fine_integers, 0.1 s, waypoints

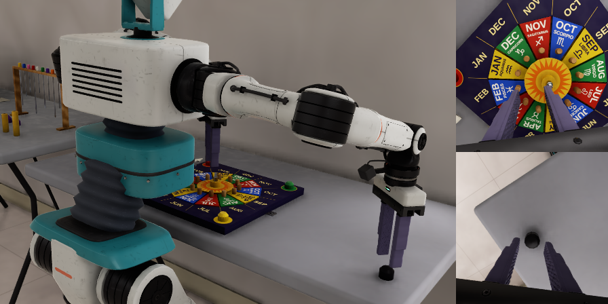R 238 -573 53, 0 0 -100, 65 76 0, 45. L 371 32 98, 0 0 -100, -57 -82 0, 45. Base. Camera -773 -906 573, 76 58 -29, 62 -79 4
23848,-57306,5277,-10789,-29488,-14,4487,37131,3160,9833,29937,-9440,82,4469,0,0,0

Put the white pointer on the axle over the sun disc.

23877,-57353,5299,-10791,-29488,-2,4487,41812,11457,9817,30440,-7864,44,4469,-10,2,-1
